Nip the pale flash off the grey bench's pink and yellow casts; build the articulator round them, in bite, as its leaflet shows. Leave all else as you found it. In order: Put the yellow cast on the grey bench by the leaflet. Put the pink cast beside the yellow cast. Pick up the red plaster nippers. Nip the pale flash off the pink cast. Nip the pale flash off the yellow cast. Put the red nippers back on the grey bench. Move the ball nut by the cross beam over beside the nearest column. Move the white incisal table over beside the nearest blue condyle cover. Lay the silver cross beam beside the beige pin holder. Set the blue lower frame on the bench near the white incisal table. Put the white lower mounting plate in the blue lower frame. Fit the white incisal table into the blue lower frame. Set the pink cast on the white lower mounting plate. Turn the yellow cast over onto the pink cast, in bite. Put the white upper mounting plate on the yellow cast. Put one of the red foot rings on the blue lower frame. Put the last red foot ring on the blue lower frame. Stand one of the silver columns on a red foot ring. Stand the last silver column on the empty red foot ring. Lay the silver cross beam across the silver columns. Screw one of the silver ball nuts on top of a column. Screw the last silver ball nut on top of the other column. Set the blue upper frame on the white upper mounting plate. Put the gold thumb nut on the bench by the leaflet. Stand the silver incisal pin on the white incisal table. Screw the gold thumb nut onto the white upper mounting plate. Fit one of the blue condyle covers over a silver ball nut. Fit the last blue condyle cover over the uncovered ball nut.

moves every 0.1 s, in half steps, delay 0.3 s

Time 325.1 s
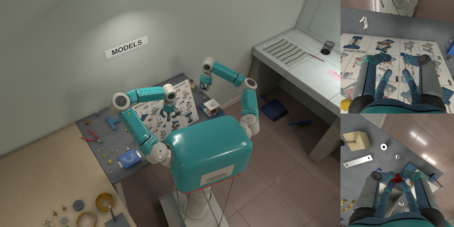C550 R571835590500600501536501407017t500485623i515500623m500516623r485500623e634803560 L510823515501600500493500400038t500526623i526500623m500474623r474500623e446757482

R499496497i491503496m499491496r509503496
Rt500503499i491503496m499491496r509503496
Ri491503496m499491496r509503496
Ri491503496m499491496r509503496
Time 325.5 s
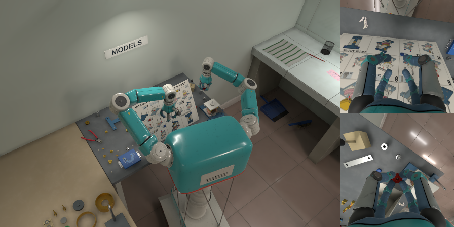C550 R571835590500600501536501407017t500485623i515500623m500516623r485500623e634803560 L510823515501600500493500400038t500526623i526500623m500474623r474500623e446757482

R503496495i491503496m499490496r509503496 B500500500
R513496484i491503496m499490496r509503496e520490497
R532492470i491503496m499491496r509503496e540478494
R525494459500496500500i491503496m499491496r509503496e550470488 L494498494500498500500
